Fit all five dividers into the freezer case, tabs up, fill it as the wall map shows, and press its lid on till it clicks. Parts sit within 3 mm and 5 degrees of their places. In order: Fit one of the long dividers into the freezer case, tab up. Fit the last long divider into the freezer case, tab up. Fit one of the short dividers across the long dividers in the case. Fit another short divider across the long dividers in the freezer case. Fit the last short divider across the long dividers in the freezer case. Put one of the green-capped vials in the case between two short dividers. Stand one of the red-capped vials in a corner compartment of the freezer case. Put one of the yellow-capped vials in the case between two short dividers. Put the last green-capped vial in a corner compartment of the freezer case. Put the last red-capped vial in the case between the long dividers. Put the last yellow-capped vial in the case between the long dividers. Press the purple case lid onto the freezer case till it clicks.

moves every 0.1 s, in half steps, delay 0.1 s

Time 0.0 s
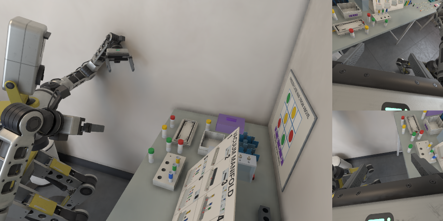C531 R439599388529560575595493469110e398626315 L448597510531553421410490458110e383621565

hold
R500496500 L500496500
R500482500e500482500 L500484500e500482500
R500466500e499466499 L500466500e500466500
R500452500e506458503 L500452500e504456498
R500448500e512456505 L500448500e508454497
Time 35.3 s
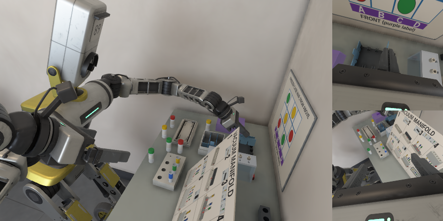C531 R471576339557560556574493433110e403603290 L592637432574563475467500406001e507614501

L411478532
L405486533
L407492531
L415500528499502501500e454480556
L441518520
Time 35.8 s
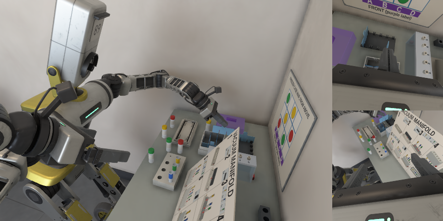C531 R471576339557560556574493433110e403603290 L568631441574563474467500406001e497611517

L469530510
L489526503
L499510501
hold
hold
L499518499501498501500
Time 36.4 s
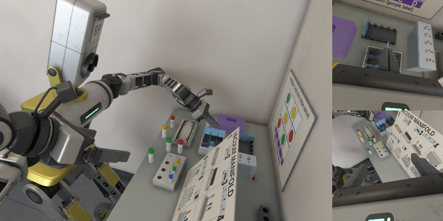C531 R471576339557560556574493433110e404603290 L562636443573563474466500406001e492610522

L497534500
L499540499
L500538500
L500538500
L499540501
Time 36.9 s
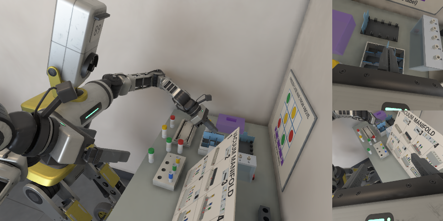C531 R471576339557560556574493433110e404603290 L562643443573563475467500405001e492612522

L500538500
L500536500
L500522500
L500508500
hold
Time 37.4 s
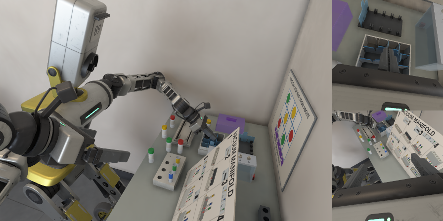C531 R471576339557560556574493433110e404603290 L562652443573563475467500406001e491615522

hold
L500500500500500500512
hold
hold
hold
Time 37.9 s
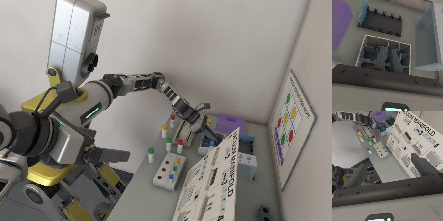C531 R471576339557560556574493433110e404603290 L562652443573563475467500405013e491615522

L500486500
L503464500
L522452509502500504503
L553458522503500511500
L579470532505500515503
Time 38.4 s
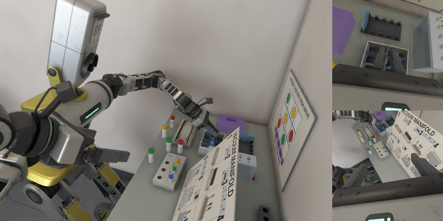C531 R471576339557560556574493433110e404603290 L565645444572565475467500405016e492613522

L589482535506500517500
L591488537506500517503
L590490538506500517500
L579492535505500515500
L562492527505500513500
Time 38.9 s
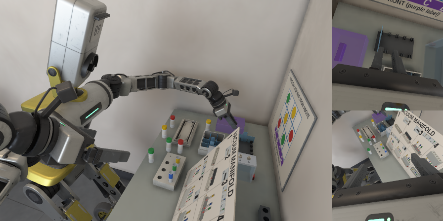C531 R471576339557560556574493433110e404603290 L588641453560577479467500406022e500611513

L539496517
L517498508501500501500
L504500504500500500503
hold
hold
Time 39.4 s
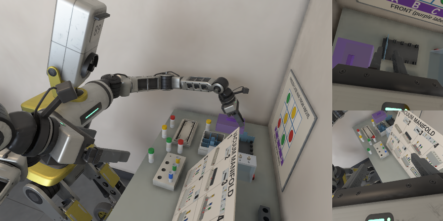C531 R471576339557560556574493433110e404603290 L595640456557580480467500406025e505610506

hold
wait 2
L510514495
L521530492
L529544489501500501500e516504471
L529548492e513508471
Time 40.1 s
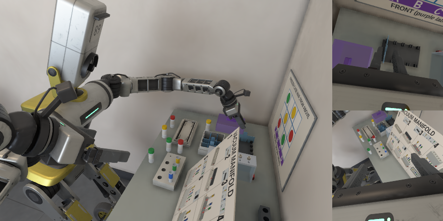C531 R471576339557560556574493433110e404603290 L598644455557580480467500406025e506611504

L522540493
L511536497
L504518498
hold
L500500500
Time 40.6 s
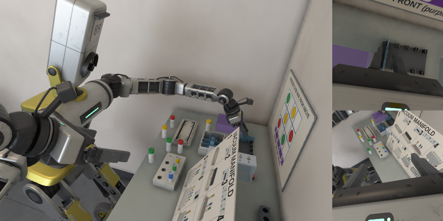C531 R471576339557560556574493433110e403603290 L602653454556580480467500406025e508613499

L500500500500500500475
hold
hold
hold
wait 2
L500474500
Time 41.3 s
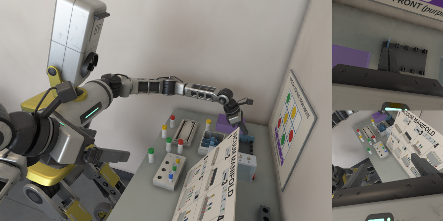C531 R471576339557560556574493433110e403603290 L602653454556580480467500406001e508613499

L497446500
L484422499
L467418497
L437438494
L410464491
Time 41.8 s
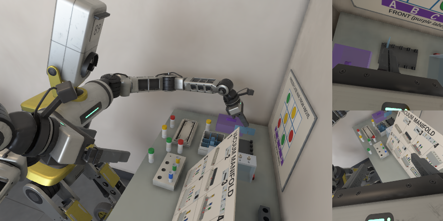C531 R471576339557560556574493433110e403603290 L599639454557580480467500406001e508608502

L398482491
L396488489500500500500
L396492489
L403500490
L430516493
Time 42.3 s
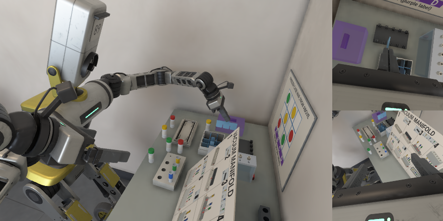C531 R471576339557560556574493433110e403603290 L573632451557580481467501406001e498606517

L463532496
L487528496
hold
L500502500
hold
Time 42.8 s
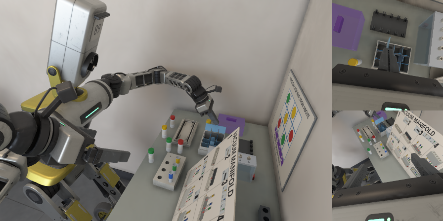C531 R471576339557560556574493433110e403603290 L563636450557580480467500406001e494607521

hold
hold
L500516500
L500534500499500501500
L499540501
L500536503
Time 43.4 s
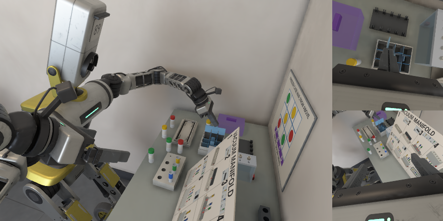C531 R471576339557560556574493433110e403603290 L563640450556580480467500406001e494608521

L500536500
L500540500
L500540500
L500536500
L500522500
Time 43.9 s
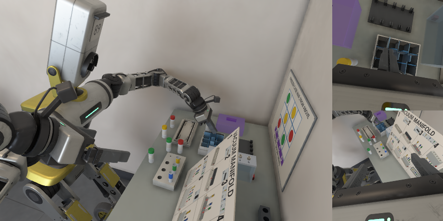C531 R471576339557560556574493433110e403603290 L563650451556580480467499406001e493611522

hold
hold
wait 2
L499500499500500500512
hold
L500500500
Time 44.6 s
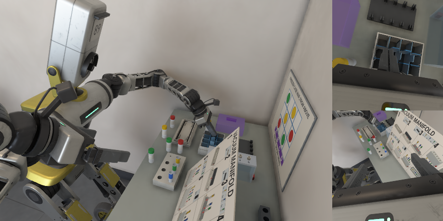C531 R471576339557560556574493433110e403603290 L563653451556580480467500406002e492612522

hold
L501486499
L501460496e507486495
L502438474498502493514e512482492
L503430443493504480500
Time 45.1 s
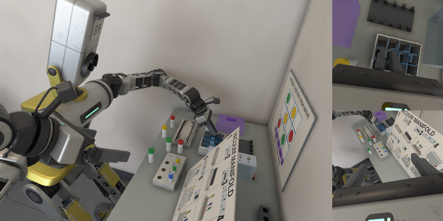C531 R471576339557560556574493433110e403603290 L564649450556580480467499406013e493610521

L506432419492504471515
L508436405489506468500
L506446411489506471508
L504458430492506476500
L502474459495504485500
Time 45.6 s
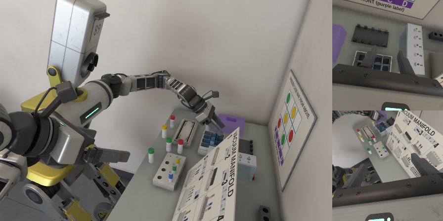C531 R471576339557560556574493433110e404603290 L565632430572563471463500407050e501611513

L501490482
L501498496499500499500
hold
hold
hold
hold
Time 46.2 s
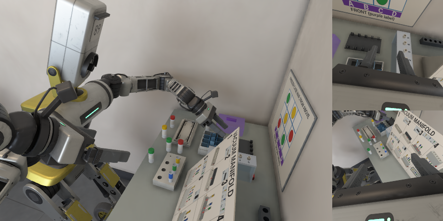C531 R471576339557560556574493433110e404603290 L565629425575558469461500408050e503612510

L499502501
hold
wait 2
B496500500
B486500500
B472500500
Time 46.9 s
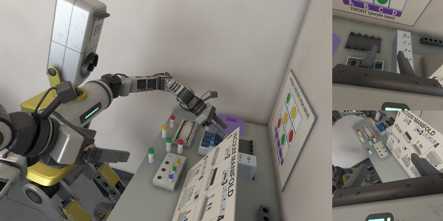C531 R470576339557560556574493433110e403603290 L564629425575558469461500408050e502612510

B458500501
B448500501
B441500501
B439500500
B441500500
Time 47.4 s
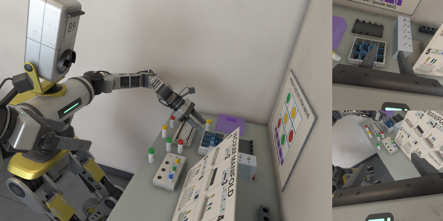C531 R447576348557560557574493433110e383603297 L540629434575558469462500408050e481612518

B447500500
B456500501
B469500501
B483500500
hold
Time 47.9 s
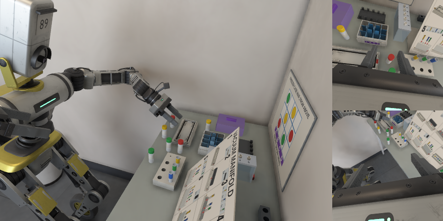C531 R424576356557560557574493433110e358603306 L518629443576557469462500408050e456612527

hold
hold
hold
hold
hold
L500506497500506500500
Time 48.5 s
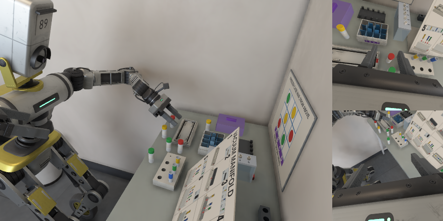C531 R424576356557560557574493433110e357603307 L518629442576558469462500408050e455612527

L498512493500514500500
L498520490500522500500
L497524486500526500500
L498524485499528499500
L497522486499528499500
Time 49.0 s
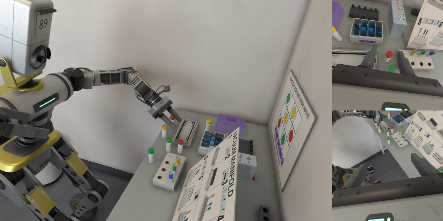C531 R424576356557560557574493433110e357603307 L517633440570558459449500414050e453612530

L497518489500522500500
L498512493500514500500
L498506496499508501500
hold
L500500500
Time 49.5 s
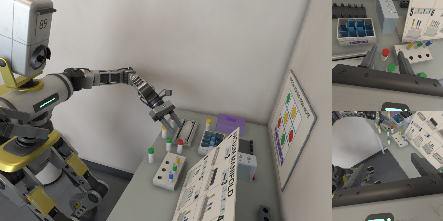C531 R424576356557560557574493433110e357603307 L517637438562557447435500424050e451613532

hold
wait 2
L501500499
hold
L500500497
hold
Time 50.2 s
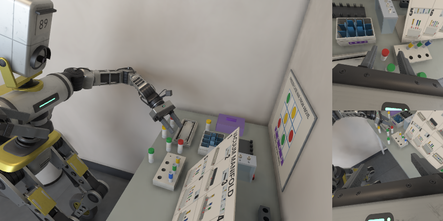C531 R424576356557560557574493433110e357603307 L517637438562557446435500424050e452613532

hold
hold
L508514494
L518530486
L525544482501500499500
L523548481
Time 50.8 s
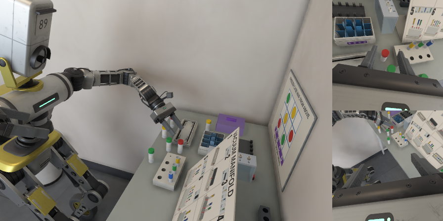C531 R424576356557560557574493433110e357603307 L519640436562557446435500424050e453615530

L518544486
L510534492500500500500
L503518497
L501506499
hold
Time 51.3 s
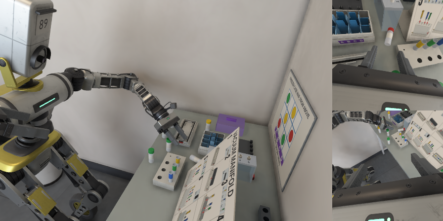C531 R424576356557560557574493433110e357603307 L522650433562557447435500424050e454619526

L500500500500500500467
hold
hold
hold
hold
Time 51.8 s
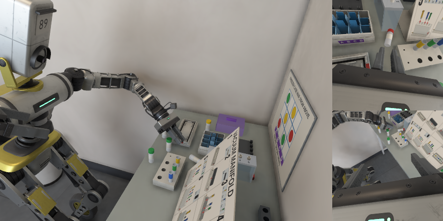C531 R424576356557560557574493433110e357603307 L523650433562557447435500424017e454619526

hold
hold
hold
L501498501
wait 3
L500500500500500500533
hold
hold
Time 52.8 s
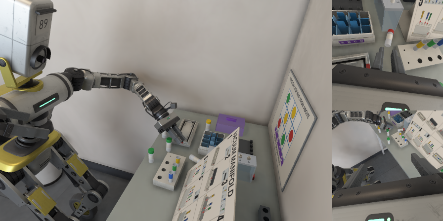C531 R424576356557560557574493433110e357603307 L523649433562557447435500424034e454619526

hold
L500488500
L499468499e506480500
L485452505500494500500
L460452515500484500500
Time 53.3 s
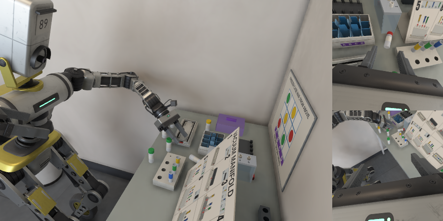C531 R424576356557560557574493433110e357603307 L522645433563557447435500424050e455618526

L439464520500476500500
L427482523500472500500
L432494522499474501500
L447496517499478501500
L469498510500486500500
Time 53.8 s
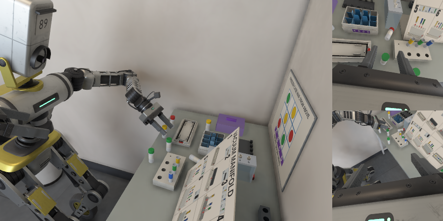C531 R424576356557560557574493433110e357603307 L506638438572557461453500412050e452616530

L486502503
hold
hold
hold
L511514494
L522528490
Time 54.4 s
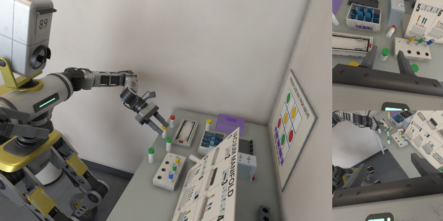C531 R424576356557560557574493433110e357603307 L503638439574557464456500410050e452617530

L528542487501500501500
L528546487e508514483
L521544489e505512488
L511534494
L504520498
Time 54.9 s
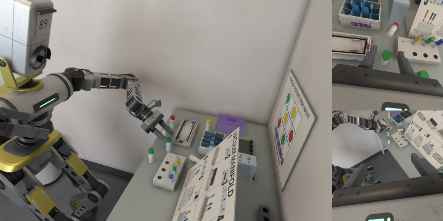C531 R424576356557560557574493433110e357603307 L510648436574558465456500410050e454621526

hold
hold
hold
L500500500500500500469
hold
